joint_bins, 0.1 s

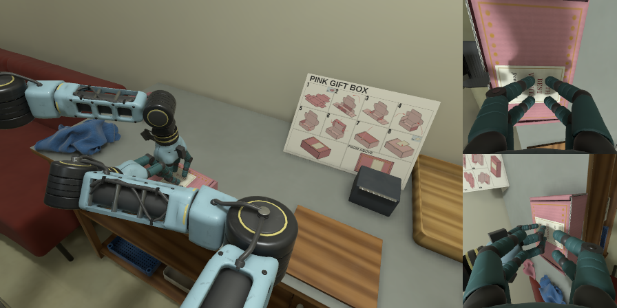R joints 82 2 -93 110 31 -103 -73, 446 89 165, 78 3 -63, -63 9 -77, 39, tips 19 -28 131, 19 28 131, -19 28 132, -19 -27 132. L joints 91 31 -96 87 86 -81 -124, 540 119 97, 11 0 -99, 99 -1 11, 14, tips 18 15 131, 19 -15 131, -19 -15 131, -19 15 131. Torso joints 660. Base. Camera 151 -272 614, 68 38 -63, 52 -85 5

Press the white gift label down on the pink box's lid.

123 148 142 136 144 137 123 90 128 128 128 128 128 128 128 128 128 128 128 128 126 129 128 128 128 129 129 34 128 128 128 128 128 128 128 128 128 128 128 128 128 128 128 128
